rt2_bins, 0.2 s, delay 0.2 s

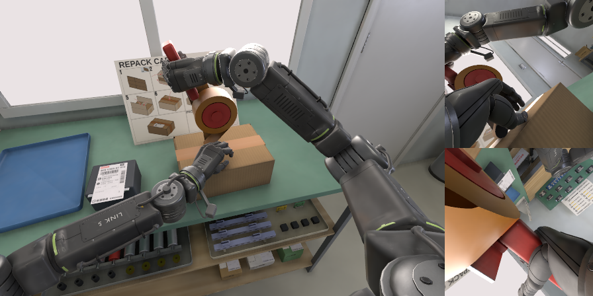R 625 -139 1145, 98 19 -8, -20 95 -24, 11, tips -16 1 98, 19 25 66, 4 25 66, -7 23 65, -16 27 67. L 494 -227 941, 40 -68 -61, -30 53 -79, 10, tips 13 -30 103, 18 -52 105, 3 -53 105, -11 -53 102, -23 -55 92. Base. Head -26 41. Camera 123 -36 1346, 68 -32 -66, -43 -90 0

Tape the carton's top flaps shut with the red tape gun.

0 130 141 126 123 129 128 255 128 128 128 128 128 128 128 128 128 128 128 128 128 128 128 128 128 128 128 128 128 133 128 128 128 128 128 128 128 128 128 128 128 128 128 128 128 128 128 128 128 128
